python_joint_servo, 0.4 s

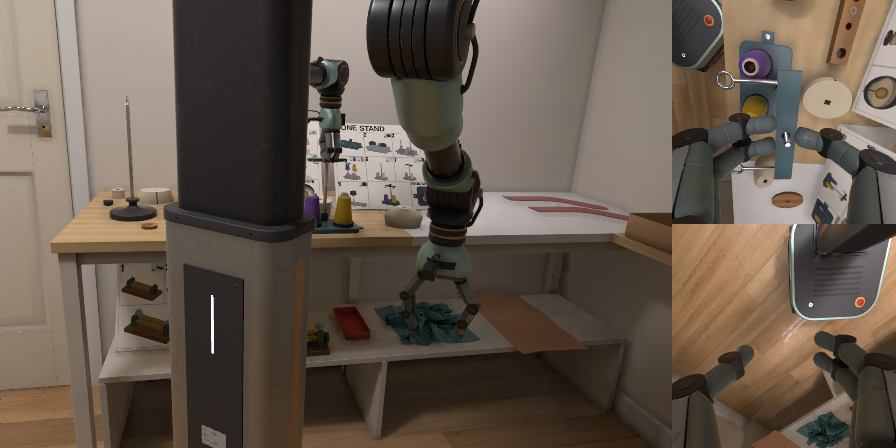R joints -43 2 97 2 -54 -90, 113 -247 766, 0 0 -100, 0 100 0, 59, tips 0 -39 145, 12 38 146, -12 38 146. L joints 23 -5 72 -6 -92 -134, 552 207 943, 6 3 -100, 72 70 6, 15, tips 0 18 130, 12 -14 130, -12 -15 131. Torso joints 914. Base. Camera -668 -426 1151, 87 42 -27, 45 -89 6
right.servo_j([-0.751, 0.029, 1.701, 0.028, -0.951, -1.567])
right.gripper.move(0.059)
right.move_thumb(0.000, -0.039, 0.145)
right.move_index(0.012, 0.038, 0.146)
right.move_middle(-0.012, 0.038, 0.146)
left.servo_j([0.396, -0.085, 1.259, -0.110, -1.599, -2.346])
left.gripper.move(0.015)
left.move_thumb(0.000, 0.018, 0.130)
left.move_index(0.012, -0.014, 0.130)
left.move_middle(-0.012, -0.015, 0.131)
torso.move(0.914)
base.move(0.000, 0.000, 0.000)

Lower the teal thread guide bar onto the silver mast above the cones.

right.gripper.move(0.060)
left.servo_j([0.395, -0.085, 1.258, -0.111, -1.597, -2.346])
left.gripper.move(0.027)
left.move_thumb(0.000, 0.022, 0.130)
left.move_index(0.012, -0.021, 0.130)
left.move_middle(-0.012, -0.021, 0.131)
